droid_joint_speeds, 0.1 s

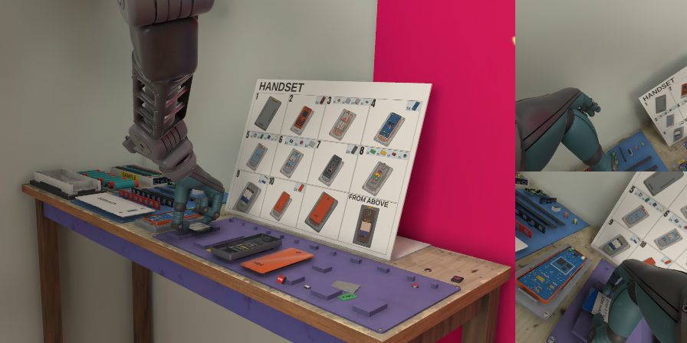R joints -23 56 -47 118 -28 -44 84, 239 -224 9, 0 6 -100, 100 7 0, 22, tips 17 21 107, 17 71 108, 6 45 63, -10 44 55. L joints 102 20 -88 133 68 -101 111, 340 -21 445, 0 0 -100, -100 0 0, 96, tips 15 12 123, 21 -106 124, 4 -106 125, -13 -107 122. Torso joints 560. Base. Camera -343 -997 296, 68 71 -18, 73 -69 2

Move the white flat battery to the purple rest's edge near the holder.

[0.00, 0.00, 0.00, 0.00, 0.00, 0.00, 0.00, 0.74, 0.000, -0.014, 0.004, 0.000, 0.022, -0.002, 0.000, 0.000, 0.000, 0.000, 0.000, 0.000, 0.00, 0.00, 0.00, 0.00, 0.00, 0.00, 0.00, 0.00, 0.000, 0.000, 0.000, 0.000, 0.000, 0.000, 0.000, 0.000, 0.000, 0.000, 0.000, 0.000, 0.000, 0.000, 0.000, 0.00]
